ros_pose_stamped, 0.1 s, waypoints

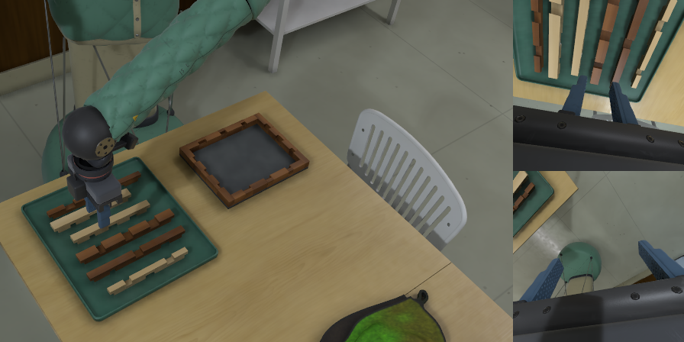R 590 -374 313, 0 0 -100, 0 -100 0, 110. L 837 -96 125, 0 1 -100, 90 43 0, 34. Camera 1646 -98 1120, -64 24 -73, 22 97 12
right_pose: {position: {x: 0.5902, y: -0.3742, z: 0.3126}, orientation: {x: 1.000, y: 0.000, z: -0.001, w: 0.000}}
right_gripper: {position: 0.1100}
left_pose: {position: {x: 0.8367, y: -0.0964, z: 0.1255}, orientation: {x: -0.536, y: -0.844, z: -0.002, w: 0.002}}
left_gripper: {position: 0.0338}

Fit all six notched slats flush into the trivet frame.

right_pose: {position: {x: 0.5910, y: -0.3745, z: 0.3127}, orientation: {x: 1.000, y: 0.000, z: -0.001, w: 0.000}}
left_pose: {position: {x: 0.8279, y: -0.0772, z: 0.0882}, orientation: {x: -0.540, y: -0.842, z: -0.002, w: 0.000}}
